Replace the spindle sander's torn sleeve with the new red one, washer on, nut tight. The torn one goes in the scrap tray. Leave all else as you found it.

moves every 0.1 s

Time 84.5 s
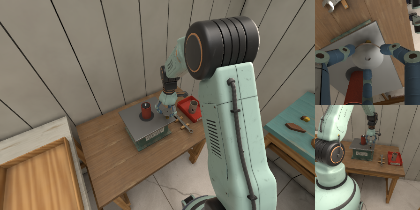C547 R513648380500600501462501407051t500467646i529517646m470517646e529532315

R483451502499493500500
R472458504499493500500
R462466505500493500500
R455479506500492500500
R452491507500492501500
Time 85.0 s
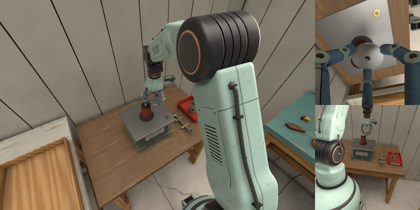C547 R494630382500600501476501403051t500467646i529517646m470517646e525529309

R460502506500493501500
R472509504500495500500
R486514502500497500500
R496515500
R500510500
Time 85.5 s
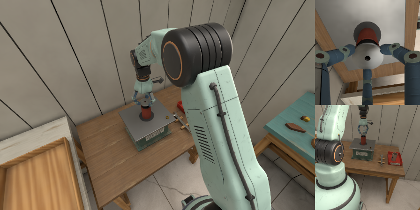C547 R484636383500600500482500402051t500467646i529517646m470517646e519535313

hold
hold
hold
R501501500500500501500
R501503500
R501505500
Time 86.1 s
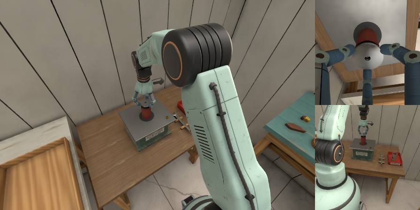C547 R484637384499600500482500402051t500467646i529517646m470517646e519535314

R500506500
hold
hold
hold
R501505500
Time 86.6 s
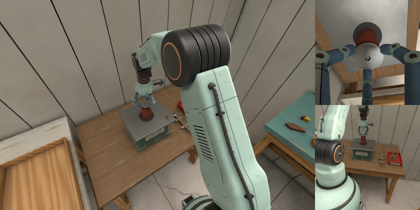C547 R484639384499600501482500402051t500467646i529517646m470517646e518535314

R500509500
R500507500
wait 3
Ri491494497m511495497
Rt500500501i497498500m504499500
Rt500482505i512507504m489507504
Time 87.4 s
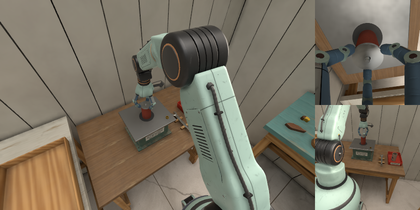C547 R484641384499600500482500402053t500466647i529517647m469518647e518536315

Rt500466504i532518504m472517504
Rt500457499i538522500m466520500
Rt500467496m473515498
Ri517510495m481510496
Rt500493498
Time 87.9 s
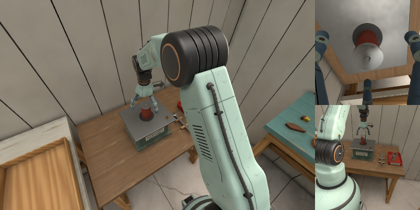C547 R484641384499600500482500402142t500420647i568539647m432539648e518536315

Rm495503498
Rt500498499
R500497500t500509500i492495500m508496499
R500489500t500514500i489494500m510494500
R500481500i490494500m510494500
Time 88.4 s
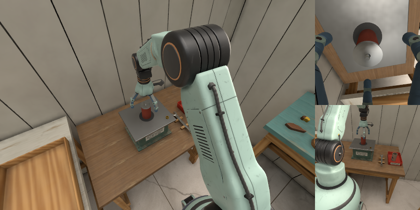C547 R484638384499600501482500402127t500429647i562536647m438536647e518536314

R501478500t500508500i491495500m510494500
R505478499500501500500t500505500i490494500m510494500
R513481498500502500500t500504500i490494500m510494500
R521485497500503500500t500505500i490494500m510494500
R526490497500504500500t500507500i490494500m510494500
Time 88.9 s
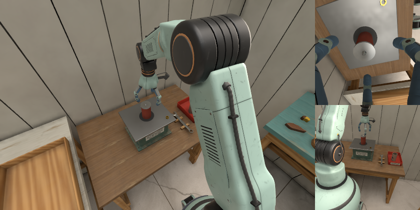C547 R491628383499600501479501402100t500437647i548528647m452528647e523530310

R527495496499504500500t500508500i490494500m510494500
R528500496499504500500t500509500i490494498m510494498
R527505496500504499500t500509500i490494494m510494494
R525511496500504499500t500509500i490494490m511494490
R523515497500505500500t500508500i489494488m511494488
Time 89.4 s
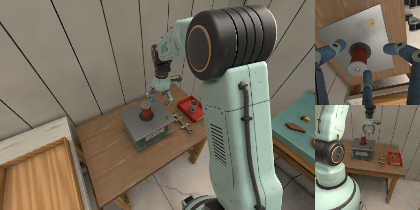C547 R506630381499600500471500404066t500451647i532518640m468518640e528527307

R520519497500505500500t500511494i490494491m510495491
R516523497500504499500t500512490i490495495m509495495
R512525498500504499500t500512488i492495498m508496498
R510527499499504500500t500512490i495497499m505497499
R507527499499504500500t500509495i497498500m503498500
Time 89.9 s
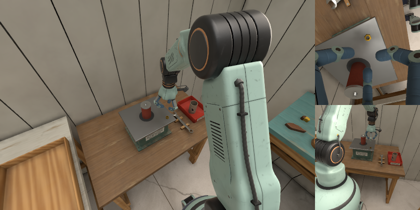C547 R513644380499600499463499407036t500469634i520512632m480512632e530529311

R505528499500504500500t500507498
R503528499501504500500t500505499
R502527499500503500500t500505500
R501523500500502500500t500496501i497499499m503499499
R500517501t500502500i499500500m501500500
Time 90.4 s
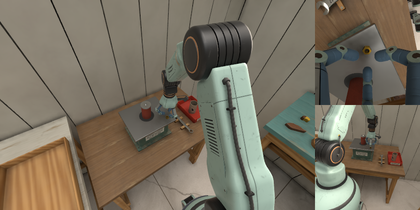C547 R514658380500600499458499409030t500474633i519511632m481511632e529535318

R500508500i500501500
Ri501500500m499500500
Ri501500500
Rt500501500
R500503500
R499511500500502499500
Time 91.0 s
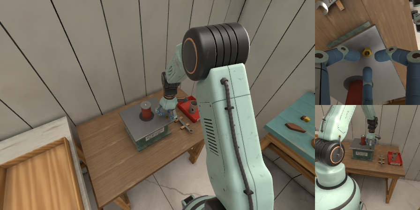C547 R514660380499600500458500409028t500477633i519511633m481511632e529536319

R499517501
R499516501
R500512500
hold
hold
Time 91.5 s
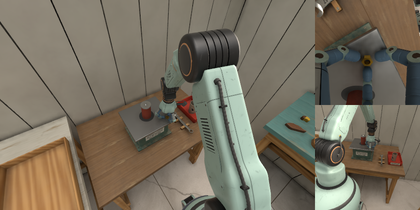C547 R514666380500600500456500410028t500478633i519511633m481511632e528540323

R500500500
hold
Rt500505500i496498500m504498500
hold
Rt500505500i496498500m504498500
Rt500504500i496497500m504498500
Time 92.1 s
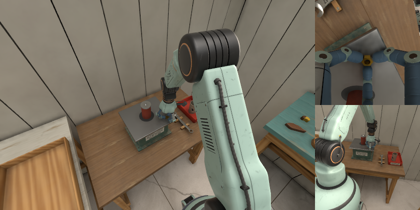C547 R514666380500600500456500410019t500483633i515509633m485509632e528540323

Rt500504500i496497500m504498500
Ri496497500m504498500
Ri498499500m504497500
Rt500501499i497499498m502499498
Rt500503497i495497496m505497496
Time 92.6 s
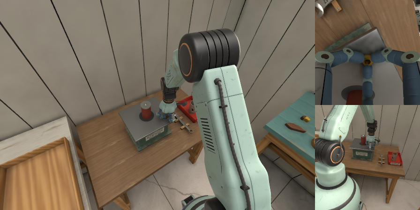C547 R514666380500600500456500410014t500485633i513507633m487507633e528540323

Rt500505496i492496494m507496494
Ri493496495
hold
Rt500504498m506497496
hold
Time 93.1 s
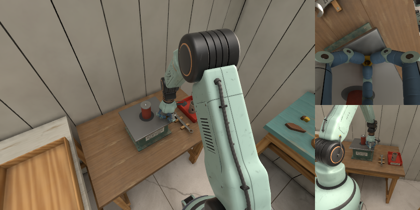C547 R514666380500600500456500410012t500486632i512507632m488507632e528540323

hold
R500497500
R500492500
R500483500
R500473500
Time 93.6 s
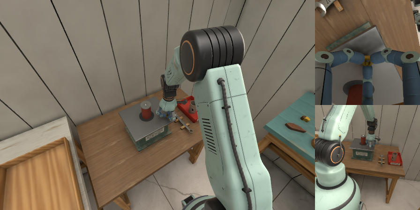C547 R514661380500600500456500410012t500486632i512507632m488507632e528538321

R498462501500495500500
R495455501500489500500
R488453501500484500500
R481456502500481500500
R471464505500480500500
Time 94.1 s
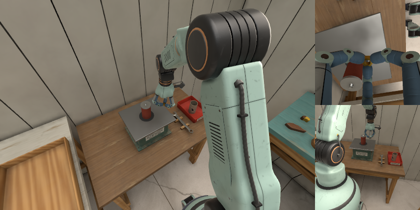C547 R508637381500600501481501402012t500486632i512507632m488507632e529529310

R463474506499480500500
R457487506499480500500
R455498506500480500500
R462508506500481500500
R473513504500484501500
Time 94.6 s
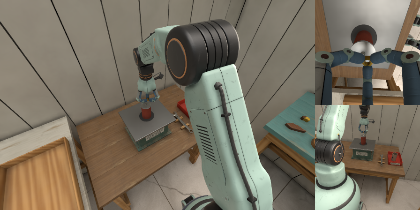C547 R486634383501600500519500402012t500486632i512507632m488507632e520533312

R486515502500491501500
R495514501500496501500
R500509500
hold
R500500500
R500500500
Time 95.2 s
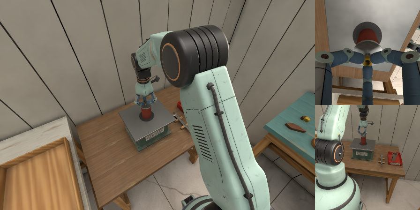C547 R483639384500600500525500403012t500486632i512507632m488507632e518536315

hold
R501502501
R501503501
R501504500m505496497
R500505500
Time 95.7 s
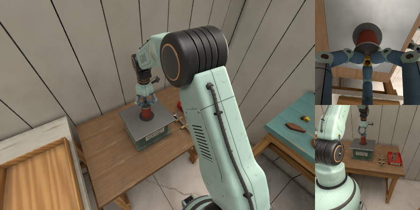C547 R484640384500600500525500403012t500486632i512507632m487507632e518536315

R500504500
hold
hold
R500501500500522500500
R500501500500544500500
R500501501500551500500
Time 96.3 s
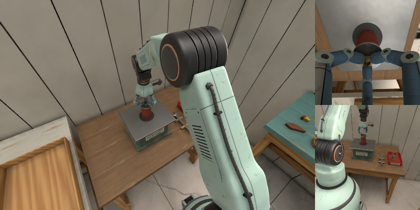C547 R484641384500600500492500400012t500486632i512506632m487507632e518537315

R500501501500551500500
R500501500500552500500
R500501501500551500500
R500501501500551500500
R500501501500551500500
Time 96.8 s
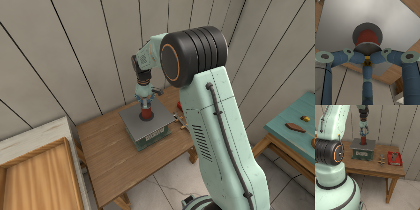C547 R484641384500600500413500451012t500486632i512507632m487507632e518537315

R501501501500551500500
R501501501500552500500
R500501501500552500500
R500501501500551500500
R501501501500551500500
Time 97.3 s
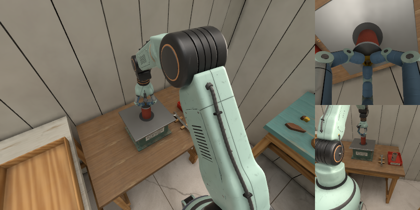C547 R484641384500600501411500545012t500486632i513506632m488507632e518537315

R501501500500552500500
R501501500500552500500
R501501501500551501500
R501501501500551501500
R501501500500552500500
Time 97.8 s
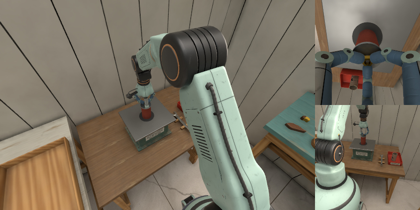C547 R484641384500600501488499599012t500486632i513506632m488507632e518537316

R501501500500551500500
R501501500500552500500
R501501500500552500500
R500501500500552500500
R500501500500552501500
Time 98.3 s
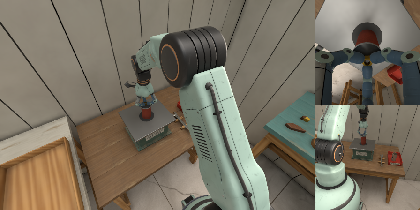C547 R484641384500600500575499566012t500486632i513506632m488507632e518537316

R501501500500552501500
R501501500500551500500t500504497i494498497m505496496
R500501500500551499500
R500501500500551500500
R500500501500552500500
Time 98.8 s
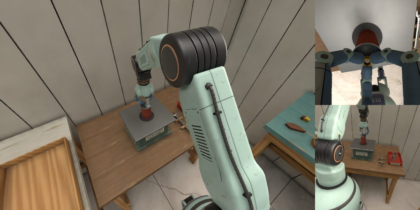C547 R484641384500600500597500474012t500485631i512506632m488507631e518537316

R500500501500552500500
R500501500501547500500
R500500500500530500500
R500500500500510500500
hold
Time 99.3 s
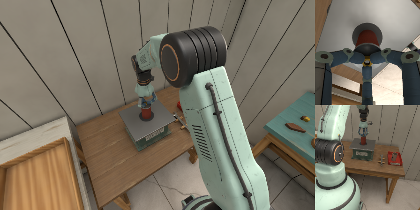C547 R484641384500600500560500420012t500486631i512506632m487507632e518537315

hold
R500500501500498500500t500503499i496498498m505497498
R500500501500495500500t500501499i498499499m502499499
R500500500500488500500t500499500i501500500m499500500
R500501500500478500500t500497500i503501500m497502500
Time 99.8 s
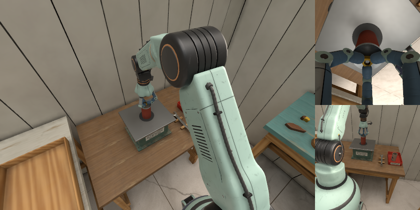C547 R484641384500600501568500426014t500485632i512507632m486507632e518537315

R500501500500463500500t500495500i505502500m496503500
R500501500499451500500t500493501i507504500m495504500
R500500500499446500500
R500500500500446500500t500497500i503502500
R500500500500446500500
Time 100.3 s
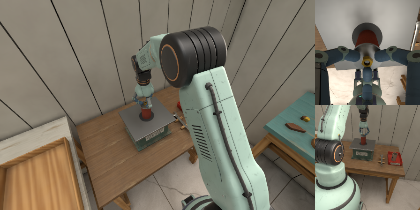C547 R484641384500600500600500506028t500477633i519511632m481511632e518537316

R500500500500446500500
R500500500500445500500
R500500500500445500500t500500501i500500501
R500500500500445500500
R500500500500445500500
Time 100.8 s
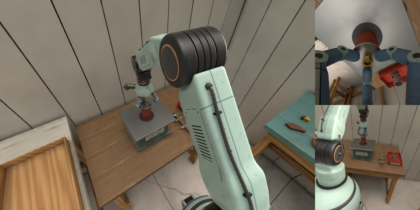C547 R484641384500600501545499589029t500477633i520511633m481511632e518537315

R500500500500446500500
R500500500499445500500
R500500500499445500500
R500500501500446500500
R500500500500446500500
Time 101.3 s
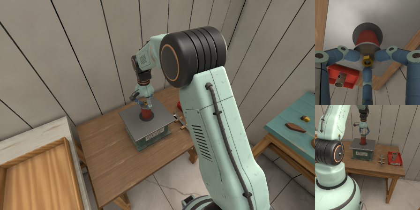C547 R484641384500600500446500584029t500477633i520511633m481511632e518537316

R500500500500445500500
R500500500500445500500
R500500500500445500500
R500500500500446500500
R500500500500446500500
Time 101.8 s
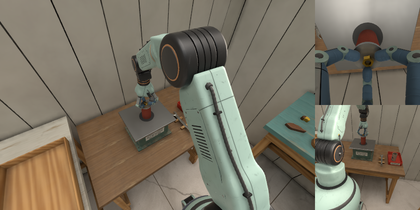C547 R484641384500600500400500495029t500477633i520511633m481511632e518537316

R500500500500445500500
R500500500500445500500
R500500500500445500500
R500500500500449500500
R500500500500468500500
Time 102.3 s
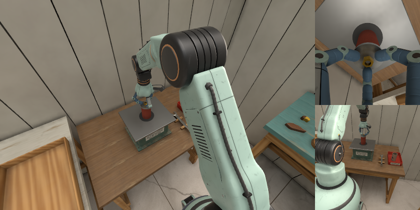C547 R484641384500600500452500412029t500477633i520511633m481511632e518537316

hold
hold
hold
Rt500505500i495498500m504498501
R500499500
Rt500505500i495497500
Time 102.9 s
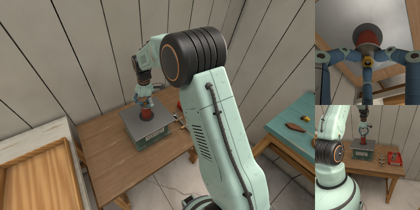C547 R484641384500600500461500408023t500481633i517510633m483510633e518537316

Rt500504500i495497500m505497500
Rt500504500i495497500m505497500
Rt500504500i495497500m505497500
Rt500504499i500500499m501500499
Rt500500499i497499498m503499498
Rt500502498i494497496m506497496
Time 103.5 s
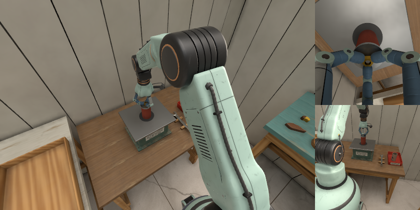C547 R484641384500600500461500408014t500485633i513508633m486508633e518537316

Rt500504496i491495494m508495494
R500500500500512500500m509495494
R500500500500533500500
R500500500501547500500
R500500500500552500500
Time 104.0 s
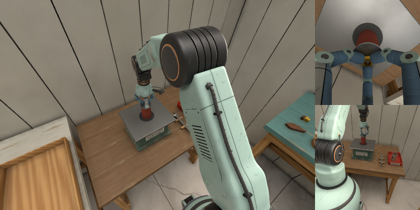C547 R484641384500600501420500440012t500486632i512506633m488507633e518537315

R500499500500553500500m507495495
R500500500500553500500
R500500500500553500500
R501499500500552500500
R501500500500553500500
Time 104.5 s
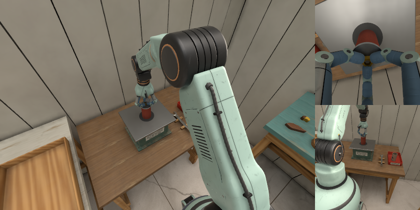C547 R484641384500600500407500536012t500486632i512506633m487507633e518537315

R501500500500553500500
R501499500500553500500
R500500500500553500500
R501500500500553500500
R501499500500552500500
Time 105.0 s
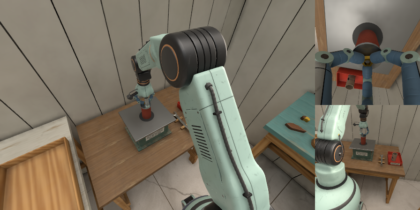C547 R484641384500600500481500598012t500486632i512506633m488507632e518537315

R501500500500552500500
R501500500500553501500
R501499500500553501500
R500499500500553500500
R500500500500553499500
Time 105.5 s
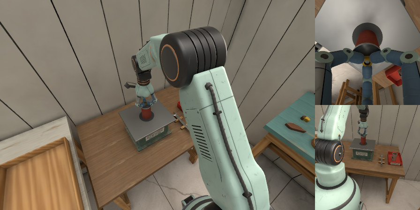C547 R484641384500600500572500569012t500485632i512506633m488507632e518537316

R500500500501553500500
R500499500501553500500
R500499500500552500500
R500500500500553500500
R500500500500553500500
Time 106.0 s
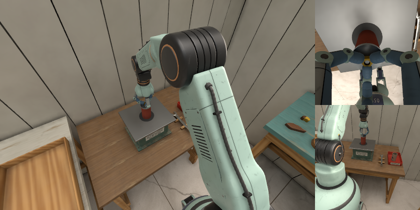C547 R484642384500600500597500475012t500485632i512506633m487506632e518537316

R500499500500553500500
R500500500500552500500
R500500500500541500500
R500499500500519500500
hold
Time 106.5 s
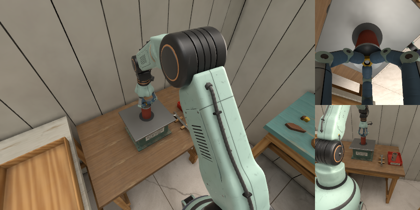C547 R484642384500600500560500420012t500485632i512506633m487507632e518537316

hold
R500500500500498500500t500503498i493498496m506497496
R500500500500495500500t500501500i498499499m502499499
R500499500500487500500t500499500i501500500m499500500
R500499500500478500500t500497500i503501500m497502500
